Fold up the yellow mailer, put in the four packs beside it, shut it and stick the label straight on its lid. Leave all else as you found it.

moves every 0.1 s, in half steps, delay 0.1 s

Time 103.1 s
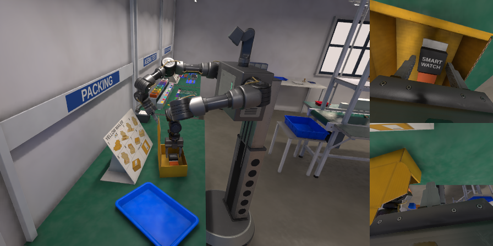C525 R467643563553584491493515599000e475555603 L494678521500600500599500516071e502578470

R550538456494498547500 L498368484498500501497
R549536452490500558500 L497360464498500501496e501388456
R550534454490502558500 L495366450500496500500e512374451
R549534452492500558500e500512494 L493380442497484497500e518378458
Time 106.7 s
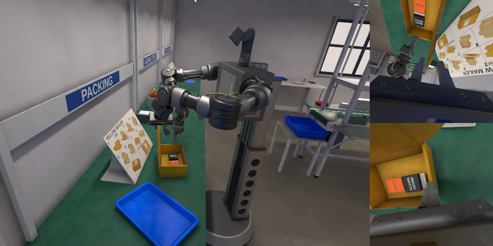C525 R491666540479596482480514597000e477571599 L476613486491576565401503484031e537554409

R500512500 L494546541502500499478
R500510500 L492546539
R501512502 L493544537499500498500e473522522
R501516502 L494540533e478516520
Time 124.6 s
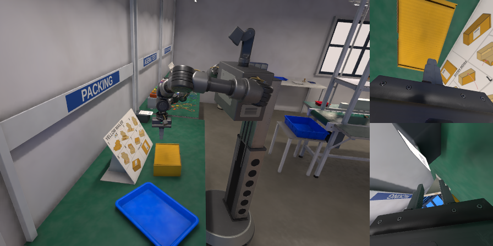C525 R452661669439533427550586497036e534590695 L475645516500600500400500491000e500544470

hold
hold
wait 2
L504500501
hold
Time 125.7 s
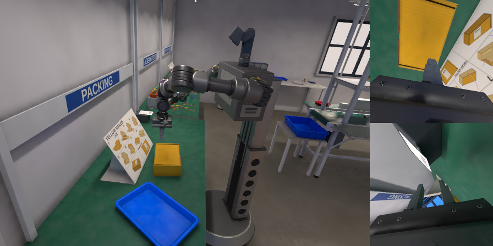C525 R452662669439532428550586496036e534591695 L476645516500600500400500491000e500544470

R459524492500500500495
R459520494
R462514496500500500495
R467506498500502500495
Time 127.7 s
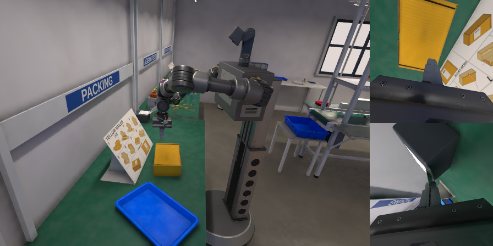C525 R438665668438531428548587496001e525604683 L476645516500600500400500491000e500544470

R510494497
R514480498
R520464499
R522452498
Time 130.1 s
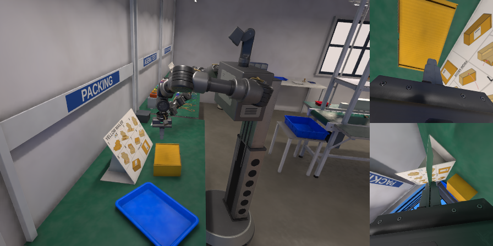C525 R469646599444532424550587500000e527581695 L476645516500600500400500491000e500544470

R536500385
R536500385500496500500e449556439
R536500385500494500500e449556433
R534498384498494501500e451560424
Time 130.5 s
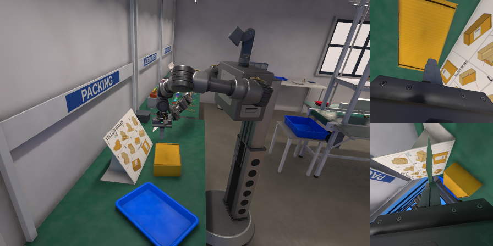C525 R476646576447532422550587502000e517592685 L476645516500600500400500491000e500544470

R534500386e456564420
R534500386500496500500
R536500385
R537500387500496500500
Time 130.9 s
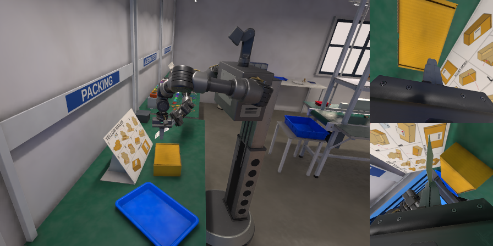C525 R482646553449532420550587503000e508604668 L476645516500600500400500491000e500544470

R537500387e480562394
R532498394e485554394
R531500405e493548403
R523500424
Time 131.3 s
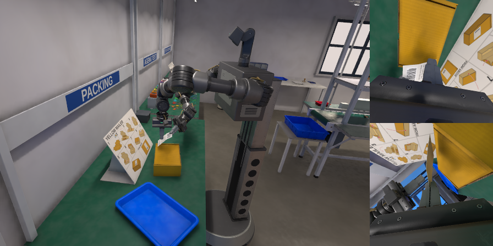C525 R489646530451532419550587504000e504617648 L476645516500600500400500491000e500544470

R518498442
R510498468
R505500488
hold
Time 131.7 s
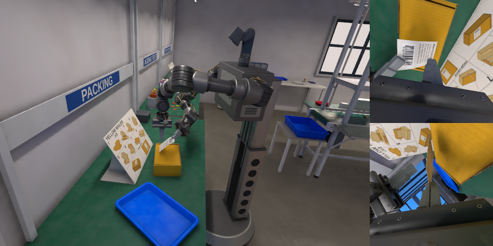C525 R493646518451532419550587504000e504623635 L476645516500600500400500491000e500544470

hold
hold
R500514500
R499528498500502500500 L500502500
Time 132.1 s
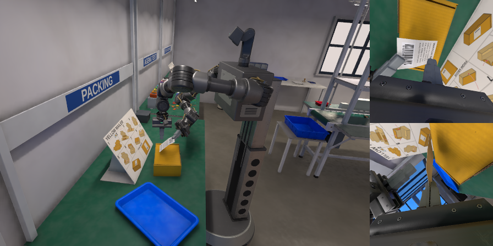C525 R493646518451532419550587504000e504623635 L476645516500600500400500491000e500544470

R502538499 L500518500
R506538500 L500536500
R511540501 L499554498
R513540501e515514494 L499562498
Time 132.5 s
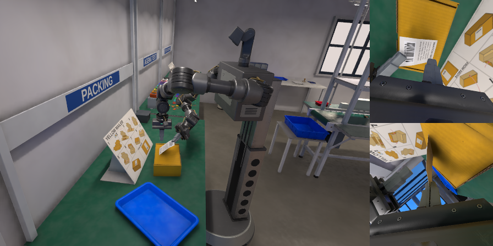C525 R493652518450532419550587503000e507626635 L476649516500600500400500491000e500546470

R513536501 L498564501
R513534501 L500560500
R511532501 L500552500e495534512
R509524502 L500540500
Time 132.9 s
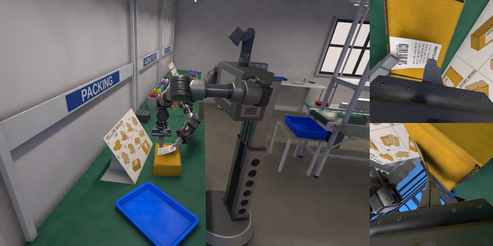C525 R496661518450532419550587503000e511629634 L475662516501600500400501491000e499557473

R504514501 L500530500
L500522500
L500514500
R500500500500500500513 L500510500
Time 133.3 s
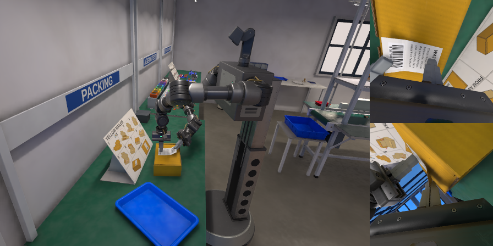C525 R497663518450532419550587503000e512630634 L475668516501600500400501491000e499560474

R502496499
R502492499
R500492500 L500510500500502500500
R501496502 L500508500
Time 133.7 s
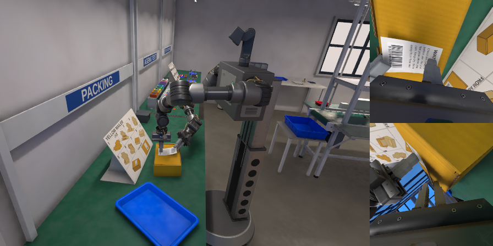C525 R497662518450532419550587503014e512630634 L475668516500600500400500491000e499561474

R512496507 L500498500
R527492518 L504488501
R541486531 L527482501
R549480543500500500540 L549486504
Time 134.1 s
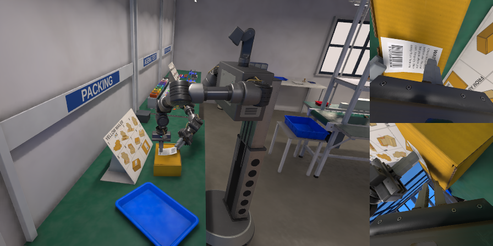C525 R500661520450532419550587504014e515632637 L476667516500600500400500492000e499559473

R545476554500500500540e526504545 L542502503
R538474558500500500540e523498550 L521518503
R532476558500500500540e526496551 L502522499
R526478553500500500535e527496549 L498514501
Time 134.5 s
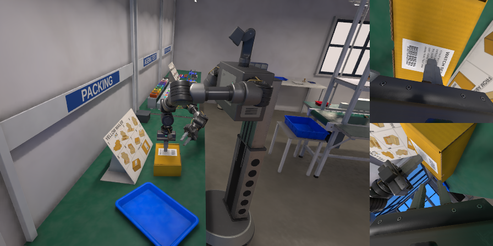C525 R508657530450532419550586504035e519632644 L483667516500600500400500492000e499560471

R524482543e523496541 L500496500
R519488532e518496530 L506486500
R509492518 L525482502
L547488504
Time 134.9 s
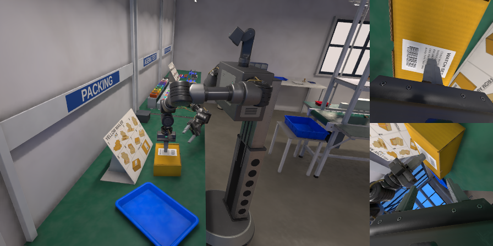C525 R513653539450533419550586504070e524631652 L483667517500600500400500492000e499560471

L540504504e499502498
L519518501e499510504
L502520499
L498514499
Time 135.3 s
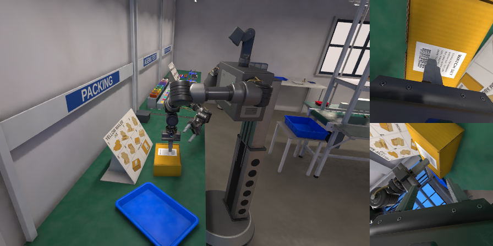C525 R514653540450532419550587504070e524631653 L489667517500600500400500492000e499560470

L500496500
L504484501
L528480503
L547488504
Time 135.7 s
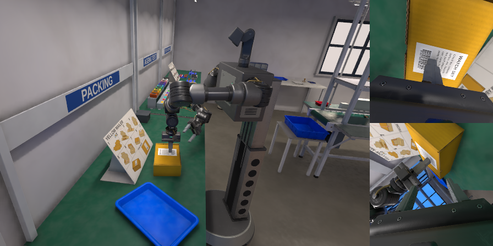C525 R514653540450532419550586504070e524632653 L490667517500600500400500492000e499560470

L542504501
L519518501
L502520499
L498512501500500500540
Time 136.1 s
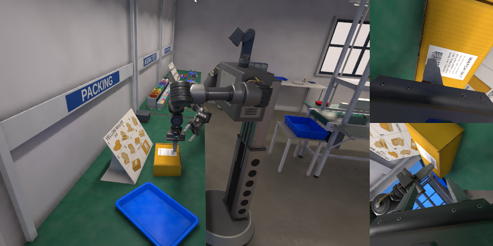C525 R514653540450532419550587504070e524632653 L496667518500600500400500492000e499561469

L500480500500500500540
L501448498500500500540e501452496
L496416485500500500540
L492402469500500500540
